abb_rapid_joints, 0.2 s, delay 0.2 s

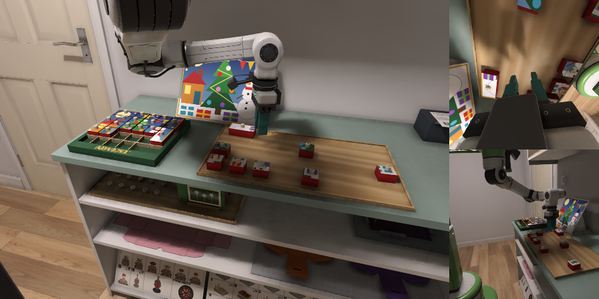R joints -40 64 95 117 -64 -97 -9, 655 -141 88, 0 0 -100, -92 -39 0, 30. Torso joints 454. Base. Camera -86 -238 467, 82 23 -52, 27 -96 0
MoveAbsJ [-40.1,63.8,95.5,116.6,-64.3,-97.3,-8.9], vmax, fine, tool0;
g_MoveTo 29.5;
Set_torso [454.5];
Set_base [0.0,0.0,0.0];

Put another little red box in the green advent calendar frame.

MoveAbsJ [-22.4,63.6,90.9,105.1,-64.4,-95.9,-1.6], vmax, fine, tool0;
Set_base [0.3,0.0,0.0];
